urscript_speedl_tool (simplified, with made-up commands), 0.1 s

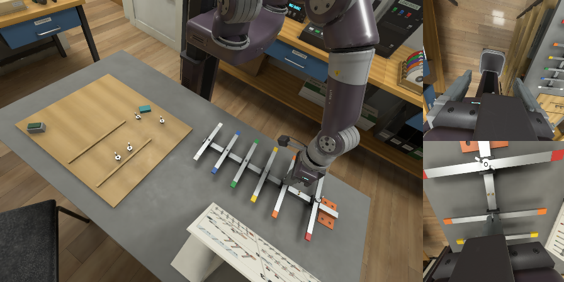R 331 534 251, 0 100 -1, -43 0 -90, 2. L 477 271 674, 0 100 0, -55 0 -83, 94. Base. Camera 593, 13 81 57, 99 -16 0

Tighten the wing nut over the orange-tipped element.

right: speedl(in_tool([0.000, 0.000, 0.000, 0.02, -0.04, 2.12]), a=5)
right: rq_move(254)
left: speedl(in_tool([0.000, 0.000, 0.000, 0.00, 0.00, 0.00]), a=5)
left: rq_move(0)
set_base([0.000, 0.000, 0.00])
